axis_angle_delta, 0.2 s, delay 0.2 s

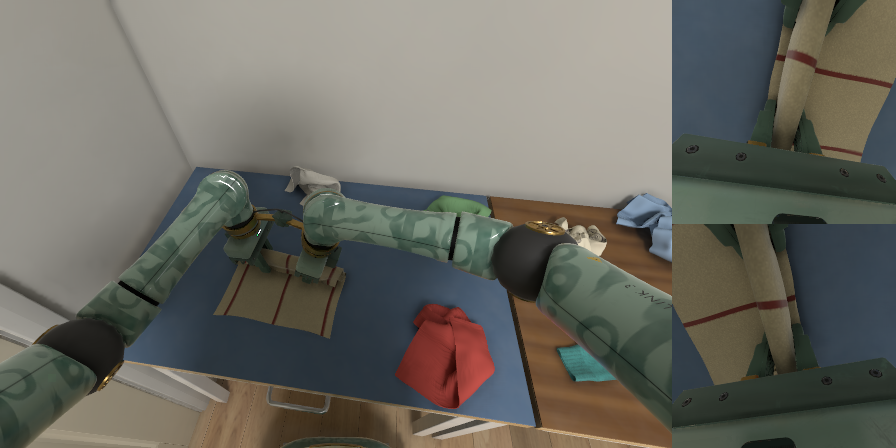R 462 58 796, 5 21 -98, 97 -26 -1, 22. L 487 152 796, -6 -19 -98, -97 24 1, 22. Base. Head 0 52. Camera 136 0 1383, 62 0 -79, 0 -100 0

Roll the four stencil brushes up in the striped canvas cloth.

right position: 0.1 0.1 0.0; gripper: 1.4
left position: 0.0 0.0 -0.1; gripper: 1.4
base: 0.0 0.0 0.0
head: 0.0 0.1
